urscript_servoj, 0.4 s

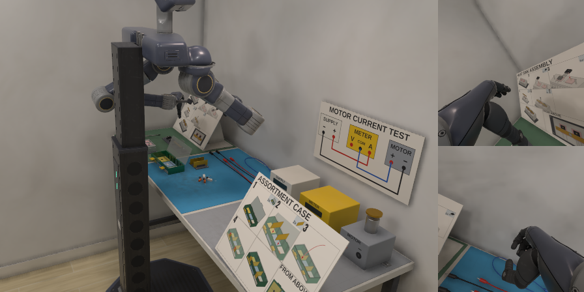R joints -11 55 -76 95 4 -93 91, 427 167 254, 21 23 -95, 98 1 22, 13, tips 17 27 106, 18 66 108, 6 43 74, -10 40 66, -21 39 60. L joints -5 -54 17 131 -69 -48 100, 255 441 230, 39 51 -77, -35 -69 -64, 96, tips 15 12 123, 21 -106 124, 4 -106 125, -13 -107 122, -28 -104 102. Torso joints 699. Base. Camera -425 -1477 811, 40 84 -36, 91 -42 4
servoj([-0.1924, 0.9594, -1.3318, 1.6495, 0.0733, -1.6253, 1.5961]) # right
rq_move(221) # right
set_thumb([0.017, 0.027, 0.106]) # right
set_index([0.018, 0.066, 0.108]) # right
set_middle([0.006, 0.043, 0.074]) # right
set_ring([-0.010, 0.040, 0.066]) # right
set_little([-0.021, 0.039, 0.060]) # right
servoj([-0.0865, -0.9494, 0.2984, 2.2866, -1.2019, -0.8452, 1.7373]) # left
rq_move(0) # left
set_thumb([0.015, 0.012, 0.123]) # left
set_index([0.021, -0.106, 0.124]) # left
set_middle([0.004, -0.106, 0.125]) # left
set_ring([-0.013, -0.107, 0.122]) # left
set_little([-0.028, -0.104, 0.102]) # left
set_torso([0.699])
set_base([0.000, 0.000, 0.0000])

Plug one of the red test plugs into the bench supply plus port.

servoj([-0.2264, 0.8668, -1.4034, 1.4879, 0.0393, -1.5058, 1.6378]) # right
set_index([0.017, 0.066, 0.108]) # right
set_middle([0.006, 0.044, 0.074]) # right
set_little([-0.021, 0.038, 0.059]) # right
servoj([-0.0902, -0.9427, 0.3033, 2.2859, -1.1927, -0.8459, 1.7271]) # left
set_torso([0.698])
set_base([0.000, 0.000, 0.0001])
